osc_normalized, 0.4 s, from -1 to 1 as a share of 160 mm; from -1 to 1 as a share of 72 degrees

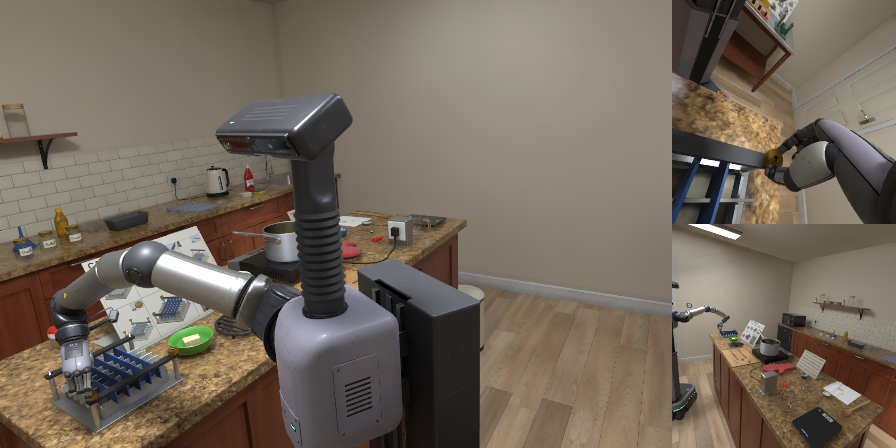R 438 -438 93, 0 0 -100, 1 100 0, 9, tips 12 25 104, 13 55 105, 6 37 58, -8 34 52. Base. Camera 288 589 657, -40 -88 -26, -90 43 -8

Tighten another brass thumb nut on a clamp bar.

[0.001, 0.000, -0.002, -0.004, 0.000, -0.279, 1.00, 0.000, 0.000, 0.000, 0.000, 0.000, 0.000, 0.000, 0.000, -0.008, 0.000, 0.000, -0.008, 0.000, 0.000, 0.000]
